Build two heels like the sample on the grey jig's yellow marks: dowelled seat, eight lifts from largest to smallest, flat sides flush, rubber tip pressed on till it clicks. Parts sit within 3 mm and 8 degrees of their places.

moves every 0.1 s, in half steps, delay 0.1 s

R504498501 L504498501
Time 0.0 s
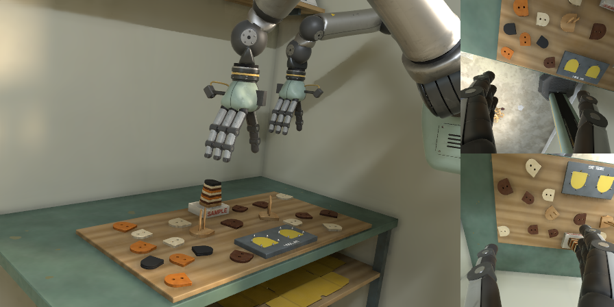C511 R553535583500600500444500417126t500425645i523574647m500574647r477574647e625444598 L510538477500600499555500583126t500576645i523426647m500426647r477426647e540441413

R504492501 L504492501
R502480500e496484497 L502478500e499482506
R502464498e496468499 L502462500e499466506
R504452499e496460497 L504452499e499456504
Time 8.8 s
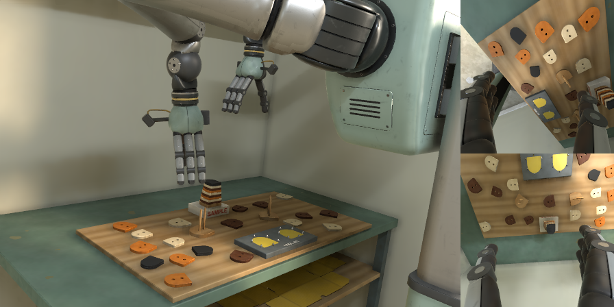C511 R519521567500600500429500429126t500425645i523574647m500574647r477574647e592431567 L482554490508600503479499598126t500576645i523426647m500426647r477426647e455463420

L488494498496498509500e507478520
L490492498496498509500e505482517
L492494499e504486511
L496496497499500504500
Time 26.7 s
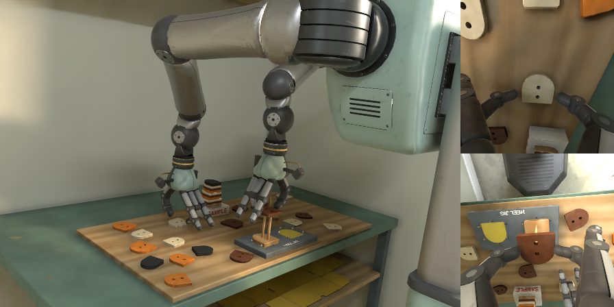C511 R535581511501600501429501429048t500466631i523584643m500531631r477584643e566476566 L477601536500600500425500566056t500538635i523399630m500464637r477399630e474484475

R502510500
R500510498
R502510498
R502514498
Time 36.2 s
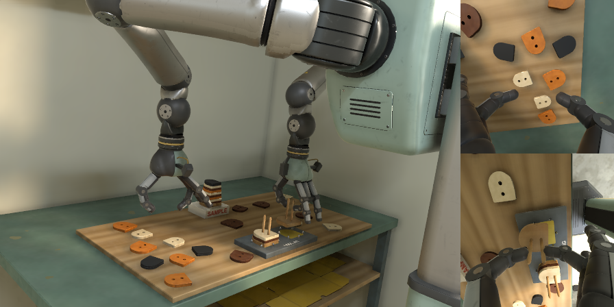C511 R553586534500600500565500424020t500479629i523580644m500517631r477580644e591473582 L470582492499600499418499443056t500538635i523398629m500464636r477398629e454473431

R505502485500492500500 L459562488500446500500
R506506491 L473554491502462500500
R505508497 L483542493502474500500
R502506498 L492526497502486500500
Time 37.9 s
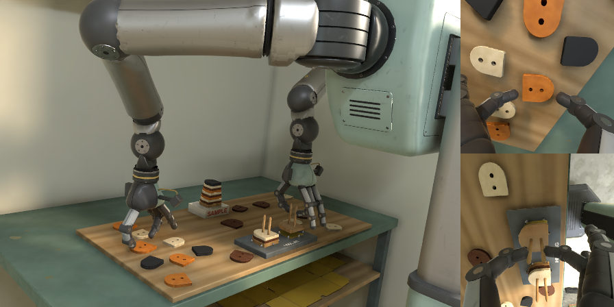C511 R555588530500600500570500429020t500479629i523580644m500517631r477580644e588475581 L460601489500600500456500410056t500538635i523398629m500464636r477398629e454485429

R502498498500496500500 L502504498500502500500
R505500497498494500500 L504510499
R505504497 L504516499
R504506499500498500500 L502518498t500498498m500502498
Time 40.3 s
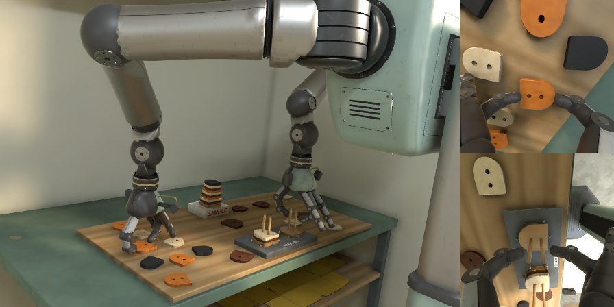C511 R555591530501600499572499431036t500472629i523602630m500526631r477602630e588478581 L460605489501600500455501411046t500534630i523404635m500470631r477406636e454488429

R500456502500502500500t500491506m500510506 L500484498t500492497i500507504m500513495r500507504
R499442504500506500500m500508506 L504474499500502502500t500491497i500507504m500514495r500507504
R491444515500520500500 L510456502500506502500t500490496i500507504m500515494r500506504
R483454527500536500500 L519436506500512500500m500516494r500505503e498460502
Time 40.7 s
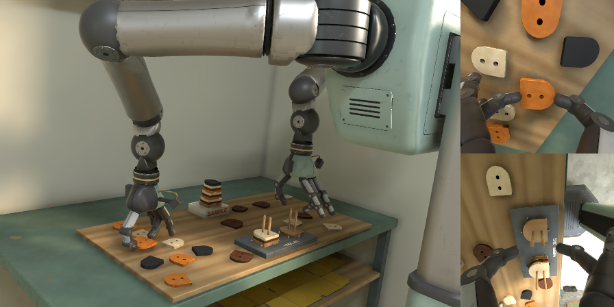C511 R554581531500600500570500428056t500463634i523602629m500537637r477602629e590471581 L460601489500600500454500411046t500534630i523412639m500470631r477413640e454486429

R470474543500554500500 L539420511500528500500t500489496i500505503r500505503
R461492556500570498500 L564416518500544500500i500505503m500517493r500505502
R455498567500586498500t500499500 L591424525498564500500
R452500573502592500500e508508503 L612440533498582500500i500505502r500503501
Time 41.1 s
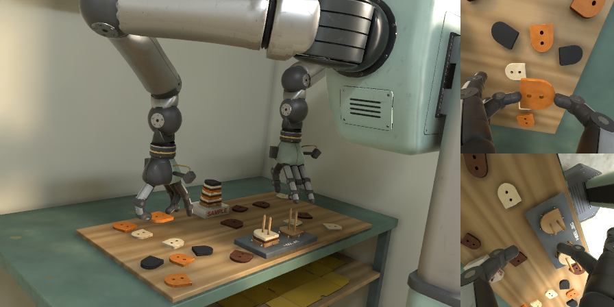C511 R547576541501600499530499405057t500462636i523602629m500537637r477602629e594467583 L470584492500600501433500426046t500534630i523418643m500470631r477420644e454476429

R452500573502590500500e500508500 L628464536500592500500e521472587
R456500565502582500500e494512499 L634484537500596500500e530482603
R464500552502568500500e494512499 L636494537500598500500e537492610
R473498538502552500500 L634498535500596500500e548498613
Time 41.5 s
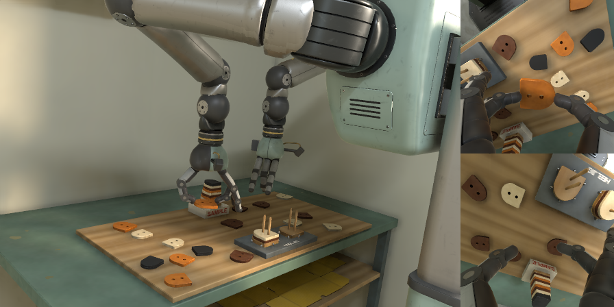C511 R536576556500600500465500406058t500461636i523602629m500537637r477602629e595469583 L498577501500600500401500488046t500534630i523422644m500470631r477421644e458470446

R483498525502534500500 L626504533500590500500e555500608
R491500515502520500500 L614510531502582500500e561502599
R497498506500510502500 L593514525502568498500
L572516517500552498500
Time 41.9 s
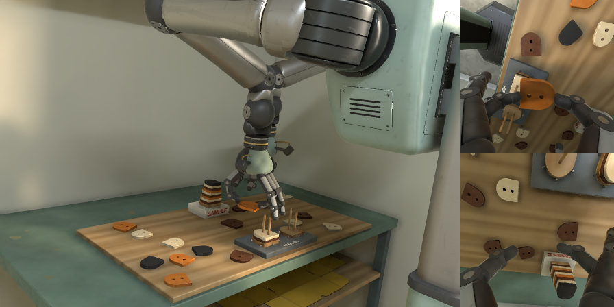C511 R533576562500600500444500417058t500461636i523602629m500537637r477602629e594471583 L524579508499600500415500552046t500534630i523422644m500470631r477421644e471469470

L549514511500536500500
R499498496 L528508505502520500500
L512504500502508498500
hold
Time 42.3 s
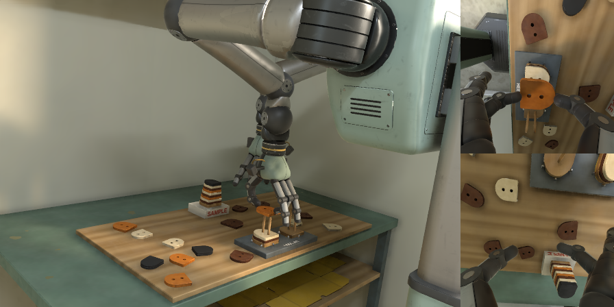C511 R533576562500600499444499417058t500461636i523602629m500537637r477602629e595471583 L534581511500600500429500571046t500534630i523422644m500470631r477421644e479472480

L500498498500500500500
hold
L500498498
hold
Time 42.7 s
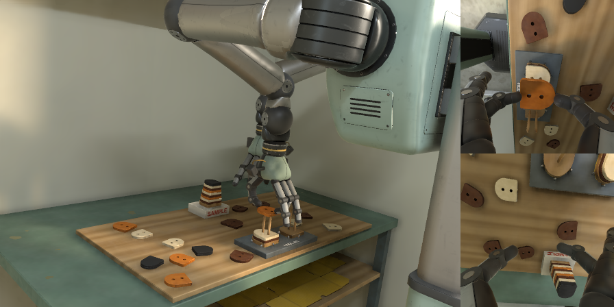C511 R533576562500600500444499417058t500461636i523602629m500537637r477602629e595471583 L534582511500600500430500571046t500534630i523422644m500470631r477421644e479472480

hold
L499500496
R499498496 L497500495
hold
hold
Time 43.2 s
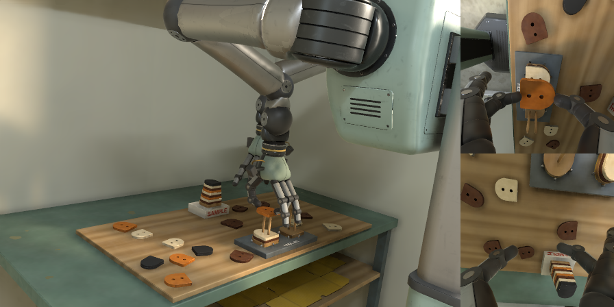C511 R532576562500600499444499417058t500461636i523602629m500537637r477602629e594471583 L534582511500600500430500571046t500534630i523422644m500470631r477421644e478472480

hold
R499498496 L502500498496502499500
R495498493 L502504498494502499500
R490498488 L500508498
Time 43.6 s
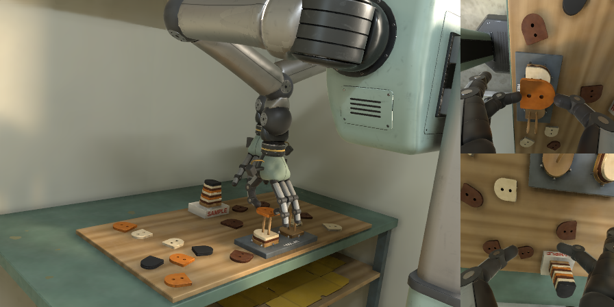C511 R532576561500600500444499417058t500461636i523602629m500537637r477602629e594471583 L534582511500600498430502572046t500534630i523422644m500470631r477421644e479472480

R484498485 L500510498
R477498480 L501512496
R474500475 L501514496
R473508473 L500518498500500500500
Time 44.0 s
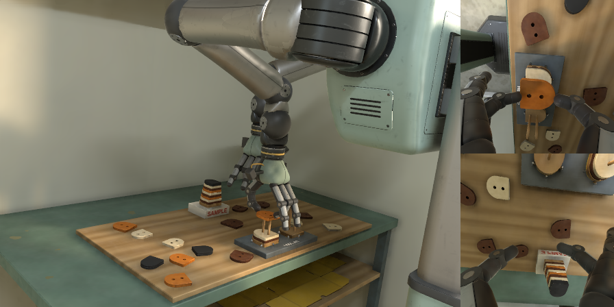C511 R528576558500600499444499417058t500461636i523602629m500537637r477602629e590471582 L534585511501600497430502572046t500534630i523422644m500470631r477421644e479474481

R473520473 L500526498
R473538473 L500534498
R473554473502500500500 L500538498
R474564475 L500530498
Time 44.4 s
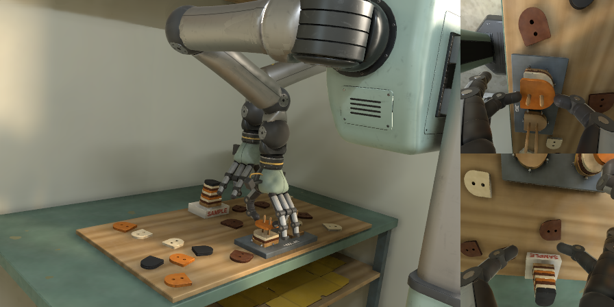C511 R522583552500600500444500417058t500461636i523602629m500537637r477602629e583476578 L534591511501600497430503572046t500534630i523422644m500470631r477421644e480478481

R476564477e462542475 L501518496t500491497m500513495r500501501
R481556480e464532475 L500506498t500497499m500505499r500501500
R486542485e477528482 L500498498t500500501m500499500r500500499
R492526490 L500492498t500501501r500499500
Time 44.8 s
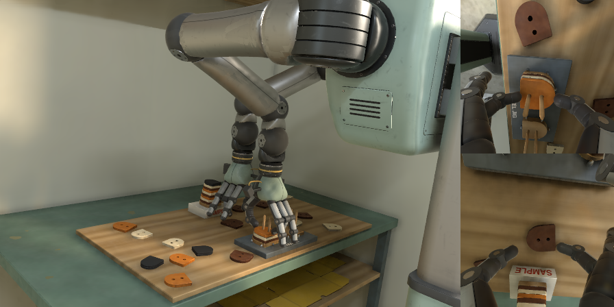C511 R516596548500600500444500417058t500461636i523602629m500537638r477602629e574484573 L534595511501600497430503572046t500534630i523422644m500470631r477422645e480482482

R495516493 L502490498t500501502r500499500
R499506496 L502492498t500503504i500494497m500496503r500494497
L500496498t500502502i500488494m500497502r500487493
L499498496500498500500i500482490r500486492
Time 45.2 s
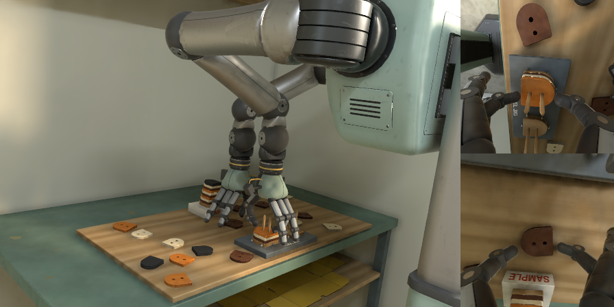C511 R515599547500600500444500417058t500461636i523602629m500537637r477602629e572487571 L534594510501600497430503572050t500536633i523419643m500467633r477418643e480481482

L494498489500494500500t500500498r500487492
R500498498 L481498468502484500500i500489492r500489492e480496478
L465502447502470502500t500500499i500492494r500491493
L452510428502460500500
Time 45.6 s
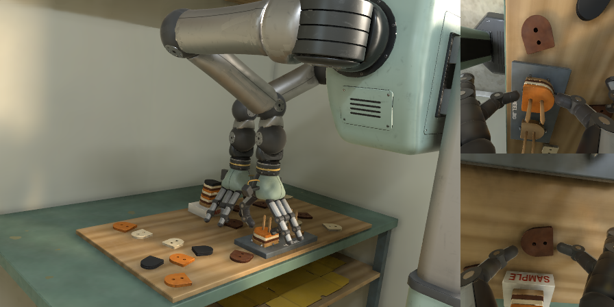C511 R515599547500600500444500417058t500461636i523602629m500537637r477602629e572487571 L530594506500600498424502565052t500536632i523402633m500466633r477402633e478480479

L449520422502456500500
L457528433502464500500i500499499
L472532454502476500500r500499499
L486524477502486500500
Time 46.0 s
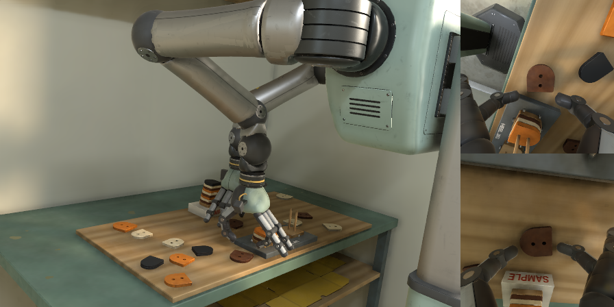C511 R515599547500600500444500417058t500461636i523602629m500537638r477602629e572487571 L520599491500600500409501541052t500536632i523398630m500466633r477398630e467484465

L497514493
hold
hold
hold
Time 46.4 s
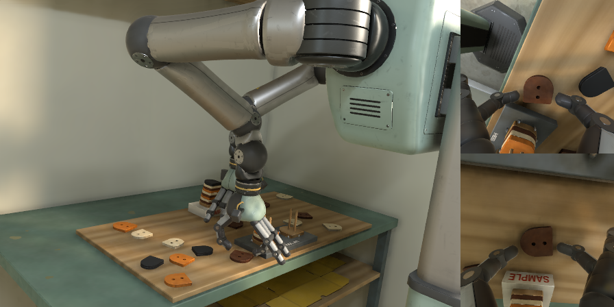C511 R515599547500600500444500417058t500461636i523602629m500537638r477602629e572487571 L519602490500600500407500538052t500536632i523398630m500466633r477398629e465487461

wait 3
L504498501
R504500501
hold
hold
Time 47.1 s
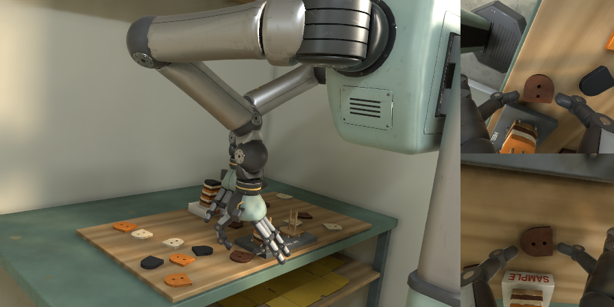C511 R515599547500600500444500417058t500461636i523602629m500537637r477602629e572487571 L519602490500600500407500538052t500536632i523398630m500466633r477398629e465487462

hold
R500502498500498500500
R500508498
R502516498500498500500
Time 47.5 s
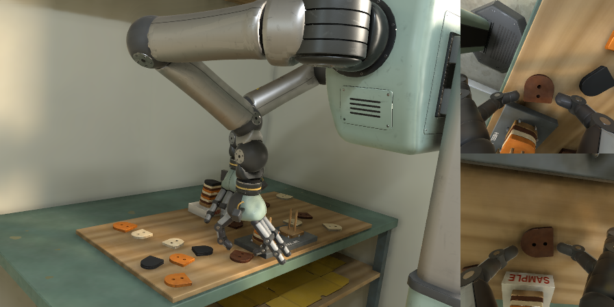C511 R515600547500600500444500417058t500461636i523602629m500537638r477602629e572488571 L519602490500600500407500538052t500536632i523398630m500466633r477398629e465487462

R502518498t500502498m500498498
R500512498t500505493m500495493
R500506498
R502502498m500495495
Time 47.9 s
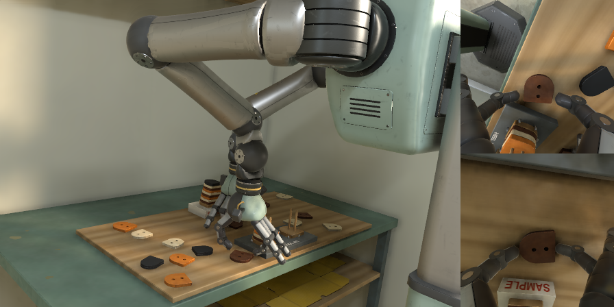C511 R515603547500600500445500417052t500464632i523602629m500534633r477602629e572490570 L519602490500600500407500538052t500536632i523398630m500466633r477398629e465487462

Rt500501502m500497501
Rt500500505i500497503m500495501r500497503
Rt500501504i500495504m500494499r500495504
R502500500t500502501
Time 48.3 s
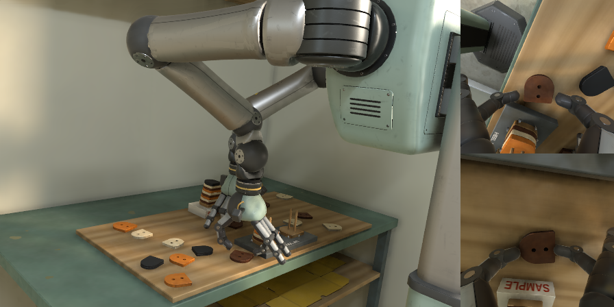C511 R515603547500600500445500417048t500465632i523601630m500531632r477601630e572490570 L519602490500600500407500538052t500536632i523398630m500466633r477398629e465487462

R502500500t500503500
R502498500i500497502m500496498r500497502
R502492500i500497502r500497502
R502484500
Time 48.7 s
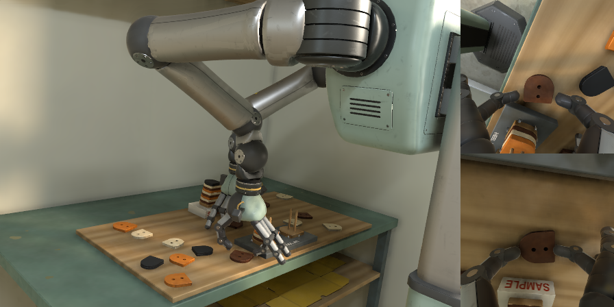C511 R515603547500600500445500417047t500466632i523596634m500531631r477596634e572490570 L519602490500600500407500538052t500536632i523398630m500466633r477398629e465487462

R502476498t500505496m500494498
R505456497500496500500i500498502m500493498r500498502
R511436494500488500500t500506496i500497502r500497502
R525420488500476500500i500496503m500491497r500496503
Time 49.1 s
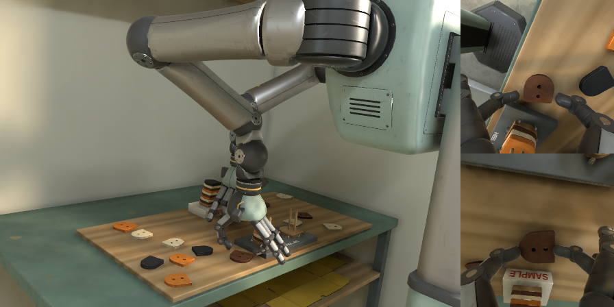C511 R516596547500600500447500415048t500466631i523594636m500531631r477594636e573486572 L519602490500600500407500538052t500536632i523398630m500466633r477398629e465487462

R542414483500460500500t500507497i500496503m500490496r500496503e529436520
R560422474498442500500i500496502m500489496r500496502e533432518 Le503496505
R575440469498428498500e536442517
R581464466500418498500t500508496i500497502m500487495r500497502e532460514
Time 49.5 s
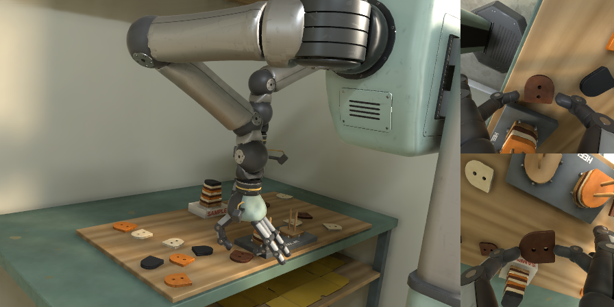C511 R526579542499600500480500402048t500466631i523589639m500531631r477589639e580473576 L519602490500600500407500538052t500536632i523398630m500466633r477397629e465487462

R586486463500414500500t500509496i500497502m500486495r500497502e530476512
R582500464498418500500e526486511
R575508467498426500500t500510496i500496502m500484494r500496502e517496505
R560514474500440500500t500511496i500496502r500496502
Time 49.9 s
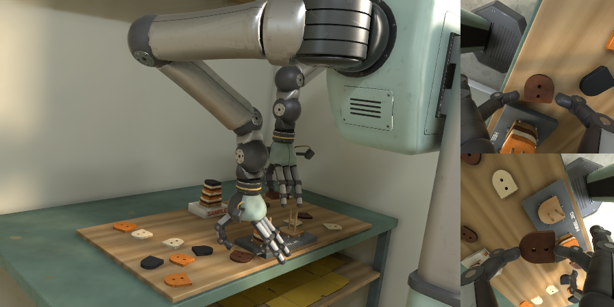C511 R544576535500600500542500409048t500466630i523586641m500531631r477586641e587466579 L519602490500600500407500538052t500536632i523398630m500466633r477398629e465487462

R547516478500454500500i500496502m500483493r500496502
R533514486498468498500t500512496i500496502m500482493r500496502
R520508491500480498500
R511504494500492500500i500497502r500497502
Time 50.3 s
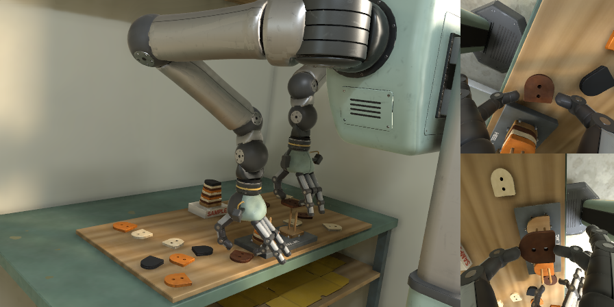C511 R553580531500600500569500427048t500466630i523581643m500531631r477581643e589467580 L519602490500600500407500538052t500536632i523398630m500466633r477397629e465487462

hold
hold
hold
R500502500502500500500 L500506500
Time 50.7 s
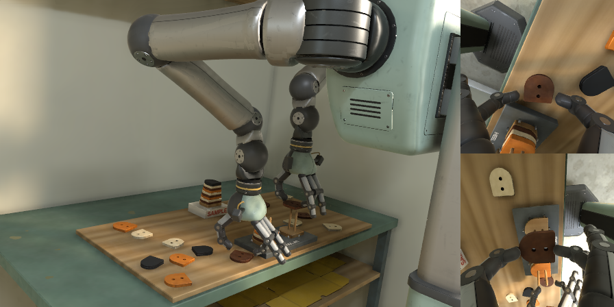C511 R554580531500600500570500429048t500466631i523579645m500531631r477579645e589468581 L519602490500600500407500538052t500536632i523398630m500466633r477397629e465487462

R502506500 L498512500500502502500
R502510498502500500500 L500516498
R502510498 L502516498500502500500t500498498m500502498
R502510498 L500512498t500495497m500505497
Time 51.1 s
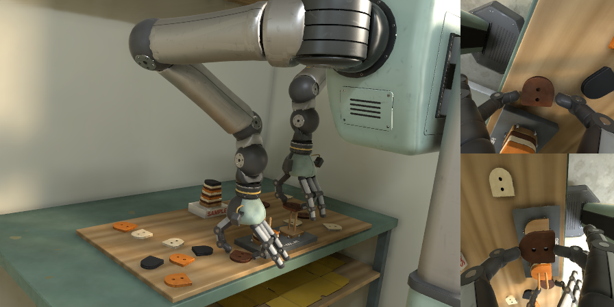C511 R554582531500600501570501429048t500466631i523579645m500531631r477579645e588469580 L519605490500600500408500539052t500536632i523398630m500466633r477397629e466488463

R500512498 L500504498m500505498
R500518498 Lm500504499
R502524498 Lt500499501r500501501
R502532498 Lt500495500i500505504m500509497r500505504
